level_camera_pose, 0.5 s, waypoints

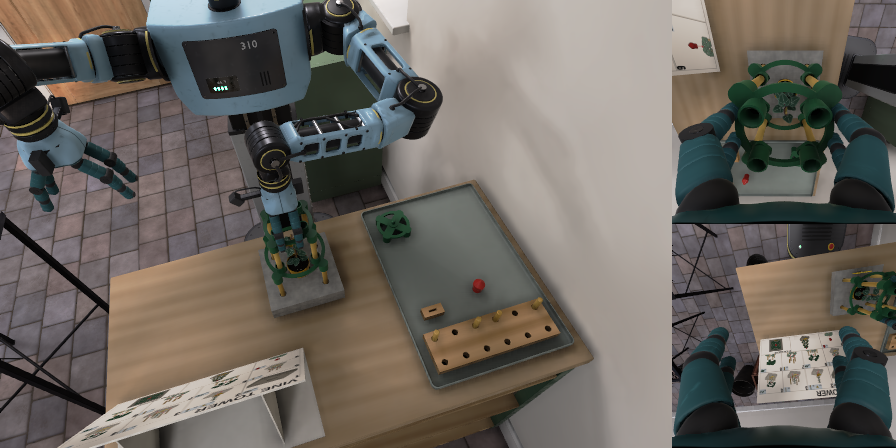R -442 505 453, 0 100 0, 99 0 16, 112, tips 19 -66 131, 19 66 131, -19 66 131, -19 -66 131. L -150 711 519, -2 100 -1, -27 0 96, 89, tips 19 54 132, 19 -52 132, -19 -56 131, -19 57 131. Base. Camera 951, -5 81 59, 100 6 0
R390626363500600500599500516112t500500500i500500500m500500500r500500500 L462678380498600499473500596089t500500500i500500500m500500500r500500500 B500500500

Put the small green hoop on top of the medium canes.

L462683380497600498473501596074t500494501i501511501m501517502r501481503
